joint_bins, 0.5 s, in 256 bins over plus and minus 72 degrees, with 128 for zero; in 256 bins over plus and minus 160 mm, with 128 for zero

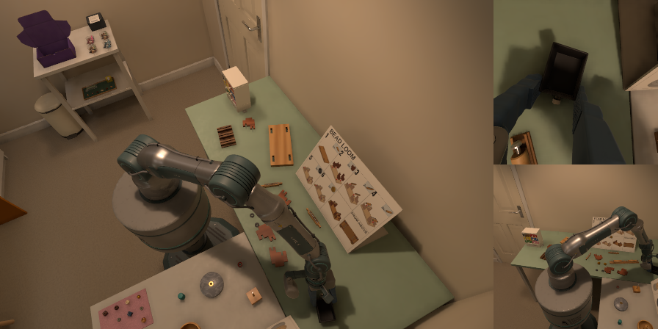R joints 81 66 78 -36 29 -94, 68 -692 27, -26 -24 -94, -70 71 1, 55. Torso joints 264. Base. Camera -147 -691 1164, 39 41 -82, 61 -78 -10

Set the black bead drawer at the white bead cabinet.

128 115 134 135 134 120 129 128 128 128 128
